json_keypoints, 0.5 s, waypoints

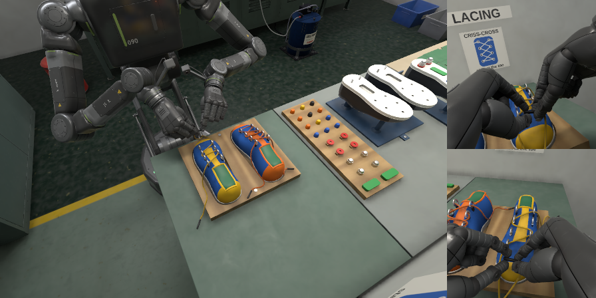R 467 24 92, 18 56 -81, 98 -18 9, 0, tips 14 39 125, 16 54 126, 6 44 65, -10 42 58, -21 41 53. L 465 51 97, 51 -57 -64, -77 2 -64, 0, tips 15 -36 124, 17 -55 126, 6 -44 65, -10 -42 58, -22 -41 53. Base. Camera 927 -89 604, -56 24 -80, 45 89 -4
{"right": {"points": [445.9, -42.5, 189.5, 457.2, 26.0, 91.1, 476.8, 22.4, 92.9], "thumb": [14.0, 39.5, 125.2], "index": [16.1, 54.2, 126.2], "middle": [6.4, 43.9, 65.5], "ring": [-10.2, 41.6, 58.3], "little": [-21.3, 40.9, 53.0]}, "left": {"points": [403.0, 119.7, 173.0, 457.0, 51.0, 90.2, 472.4, 50.6, 103.0], "thumb": [14.8, -36.5, 124.0], "index": [17.1, -55.5, 125.6], "middle": [6.2, -43.9, 65.1], "ring": [-10.2, -42.0, 58.3], "little": [-21.6, -41.3, 52.6]}, "base": [0.0, 0.0, 0.000]}

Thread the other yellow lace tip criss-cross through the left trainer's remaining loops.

{"right": {"points": [448.8, -47.9, 196.1, 464.5, 6.2, 89.7, 484.0, 3.0, 92.8], "thumb": [15.7, 49.4, 121.6], "index": [17.5, 44.8, 123.6], "middle": [6.3, 43.9, 65.4], "ring": [-9.6, 41.2, 58.7], "little": [-20.8, 40.9, 53.0]}, "left": {"points": [414.8, 121.0, 181.4, 473.5, 56.0, 98.6, 490.3, 55.5, 114.1], "thumb": [14.8, -33.5, 124.0], "index": [15.4, -59.7, 125.5], "middle": [6.2, -43.9, 70.1], "ring": [-10.2, -41.0, 63.3], "little": [-21.6, -41.3, 54.6]}, "base": [0.0, 0.2, 0.000]}
